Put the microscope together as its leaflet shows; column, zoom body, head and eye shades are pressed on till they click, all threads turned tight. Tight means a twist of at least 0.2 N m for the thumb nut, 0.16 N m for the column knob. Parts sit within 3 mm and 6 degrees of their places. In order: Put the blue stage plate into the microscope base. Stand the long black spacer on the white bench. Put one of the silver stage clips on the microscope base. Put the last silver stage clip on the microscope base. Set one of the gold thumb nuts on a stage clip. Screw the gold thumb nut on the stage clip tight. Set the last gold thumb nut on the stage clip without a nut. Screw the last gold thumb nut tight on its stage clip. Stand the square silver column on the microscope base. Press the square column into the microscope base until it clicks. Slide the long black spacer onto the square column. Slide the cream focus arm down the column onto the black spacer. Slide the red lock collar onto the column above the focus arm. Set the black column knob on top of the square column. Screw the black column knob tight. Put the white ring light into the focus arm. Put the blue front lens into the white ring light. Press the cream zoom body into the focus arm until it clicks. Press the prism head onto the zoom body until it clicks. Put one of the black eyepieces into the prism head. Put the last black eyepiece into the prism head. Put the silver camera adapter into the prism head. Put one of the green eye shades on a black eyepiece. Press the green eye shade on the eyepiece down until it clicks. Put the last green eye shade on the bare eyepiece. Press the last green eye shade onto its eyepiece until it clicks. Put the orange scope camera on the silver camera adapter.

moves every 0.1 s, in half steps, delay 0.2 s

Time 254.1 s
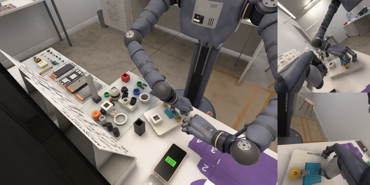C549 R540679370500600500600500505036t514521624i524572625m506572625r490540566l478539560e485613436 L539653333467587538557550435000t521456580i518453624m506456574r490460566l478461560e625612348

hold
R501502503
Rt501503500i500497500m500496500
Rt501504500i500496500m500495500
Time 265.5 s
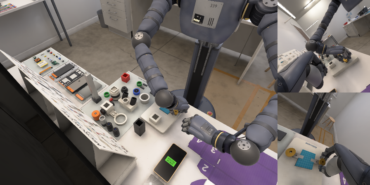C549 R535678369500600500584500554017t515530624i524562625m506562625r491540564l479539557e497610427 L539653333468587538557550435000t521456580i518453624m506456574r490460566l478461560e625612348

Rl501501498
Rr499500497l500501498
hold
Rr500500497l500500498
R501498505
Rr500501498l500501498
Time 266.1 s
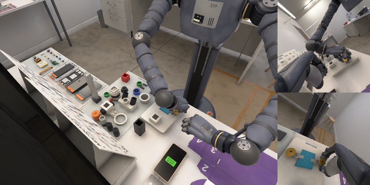C549 R535678369500600500584500554017t515530624i524562625m506562625r490540560l479540554e497610427 L539653333468587538557550435000t521456580i518453624m506456574r490460566l478461560e625612348

hold
hold
R500502504r500501499l500501499
R500504504500508500500
R502504504500544500500
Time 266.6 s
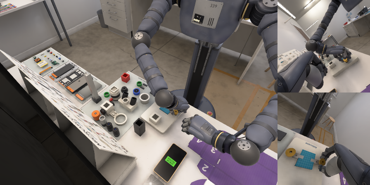C549 R535678370500600500584500554017t515530624i524562625m506562625r490541557l478541552e496610427 L539653333468587538557550435000t521456580i518453624m506456574r490460566l478461560e625612348

R501504503500584500500r499501499e439518557
R501504503498606499500
R501502503498608499500
R502502501500600500500e446500561
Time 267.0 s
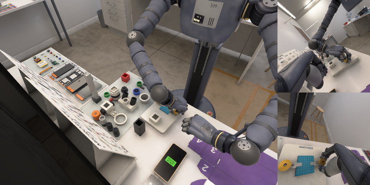C549 R535678370500600500599500517017t515530624i524562625m507562625r490542556l478542551e489612433 L539653333467587538557550435000t521456580i518453624m506456574r490460566l478461560e625612348

R500504500500590500500
R500504500500584500500e473498535
R502504501500582500500e490532541
R502504501500580500500e512570547
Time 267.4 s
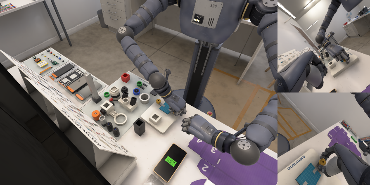C549 R536678370500600501586501449017t515530624i524561625m507562625r490542556l478542551e476612446 L539653333467587538557550435000t521456580i518453624m506456574r490460566l478461560e625612348

R502504501500584500500e529584542
R500504500499592502500
R500502500497582501500
R498502499497548501500
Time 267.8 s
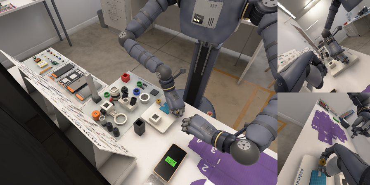C549 R536678370500600501542501409017t515530624i524561625m507562625r490542556l478542551e477623455 L539653333468587538557550435000t521456580i518453624m506456574r490460566l478461560e625612348

hold
Ri499491497r500501500
hold
hold
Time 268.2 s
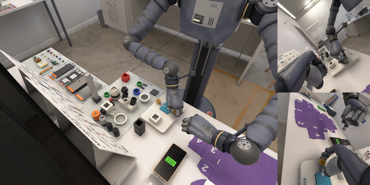C549 R536678369501600499514499401017t515529624i524561625m507562625r490542556l478542551e481631458 L539653333467587538557550435000t521456580i518453624m506456574r490460566l478461560e625612348

R500500500
R500498500t502516495i498494498m499493497
Rt501505499i499498500m500497499
Rt500499500i500501500m500501500
Rt500498500i500502500m500502500
Rt500498500i500503500m500503500
Rt500497500i500504500m500505500
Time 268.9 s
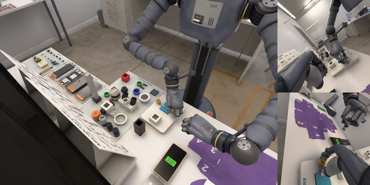C549 R536678369500600500514500401020t515527625i524562626m507562625r490543556l478542551e481631458 L539653333468587538557550435000t521456580i518453624m506456574r490460566l478461560e625612348

Rt500493500i500509500m500508500r500498503l501498503
Rm500507500r500497504l500499503
Rt500498500r500498506l500499504
Rl500499502
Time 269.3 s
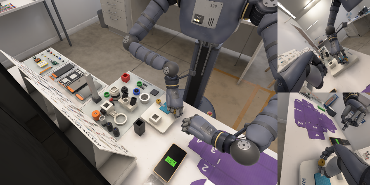C549 R535678369500600500514499401029t515523625i524567625m506568625r490542557l478542552e481631458 L539653333468587538557550435000t521456580i518453624m506456574r490460566l478461560e625612348

R503502502502498501500l501498504
R517502494500488500500r500500502
R531502483500476500500r500500502l501499503
R530502476500470500500r500500502
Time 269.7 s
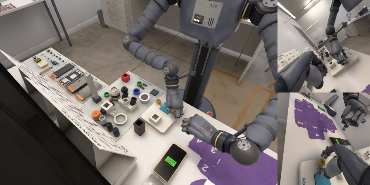C549 R536678369500600500514500401036t516521625i524572625m507572625r490540563l478540556e481631457 L539653333468587538557550435000t521456580i518453624m506456574r490460566l478461560e625612348

R521500473500468500500r500500502
R510500476500468500500t499504499
R500500477500470500500t497506499
R489500480498470499500t495507499
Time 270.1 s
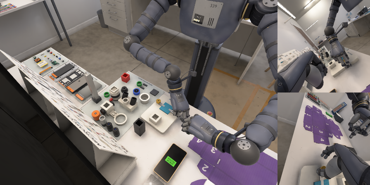C549 R541678365500600500534500406041t517517625i524572625m507572625r490540565l479539559e483628451 L539653333468587538557550435000t521456580i518453624m506456574r490460566l478461560e625612348

R479500485497468501500t492506499
R472502500499468502500t490502499
R472504512500468500500t492497500
R481504524500470500500t495495501
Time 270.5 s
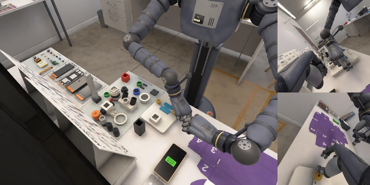C549 R541678360500600500554500416031t519526624i524572625m507572625r490540566l479539559e482623447 L540653333467587538557550435000t521456580i518453624m506456574r490460566l478461560e626612348

R491502532500470500500t499494501
R503500534500468500500t501496501
R511502532500468500500t503497500
R521502528500470500500t504498500e503494490
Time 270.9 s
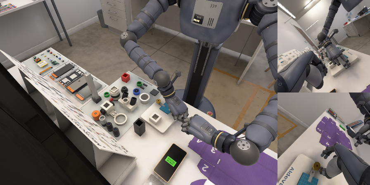C549 R536678364500600500571500430034t510523624i524572625m507572625r490540566l479539559e479621449 L539653333468587538557550435000t521456580i518453624m506456574r490460566l478461560e625612348

R530502524501470498500t506500500
R532500512500470500500t505502500
R533500503500468500500t505505500
R528500491500468500500t503508500
